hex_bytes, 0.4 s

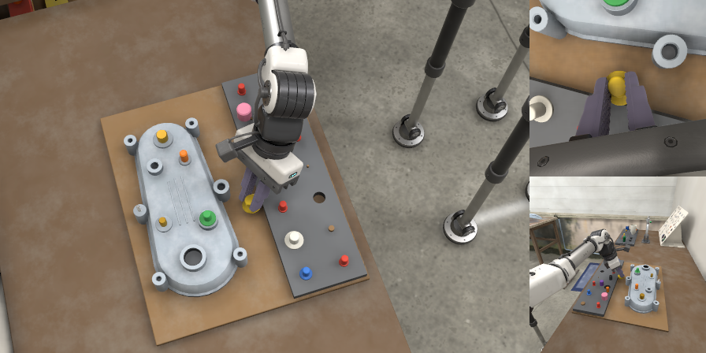R -38 1091 460, -27 90 -35, -68 8 73, 16. Base. Camera 1134, -1 91 42, 100 1 0

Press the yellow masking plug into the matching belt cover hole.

AB67986A67C78DB7B4FFF800800800
